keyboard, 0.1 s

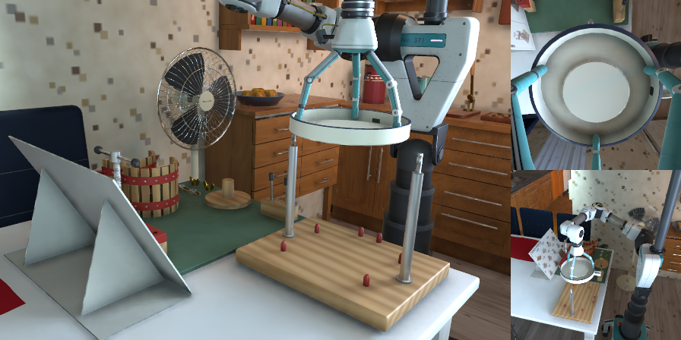R 188 162 884, 1 100 1, 98 -1 21, 175, tips 0 -107 191, 91 53 191, -90 53 191. Base. Camera 1234, 1 28 96, 100 -2 0

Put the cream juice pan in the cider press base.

> d1 f21 s1
